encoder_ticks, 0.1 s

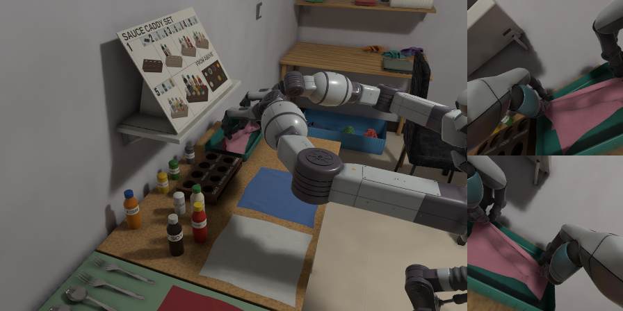R joints 112 56 -66 91 -132 55 -140, 960 -366 84, 34 0 -94, 94 0 34, 3, tips 20 41 151, 31 56 153, 6 73 152. L joints 130 7 -91 74 39 -71 77, 975 -175 87, 34 0 -94, -94 0 -34, 0, tips 24 -66 148, 30 -82 153, 7 -54 151. Torso joints 261. Base. Camera 525 982 768, 30 -79 -53, -94 -35 0
3327,2686,1298,3085,551,2669,460,3,20,41,151,31,56,153,6,73,152,3531,2131,1009,2888,2488,1244,2920,0,24,-66,148,30,-82,153,7,-54,151,261,0,0,2048

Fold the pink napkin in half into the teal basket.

3322,2673,1295,3063,544,2655,456,0,24,60,145,28,42,146,6,73,152,3527,2123,997,2863,2487,1267,2921,0,25,-79,142,29,-72,150,7,-52,149,261,0,0,2048
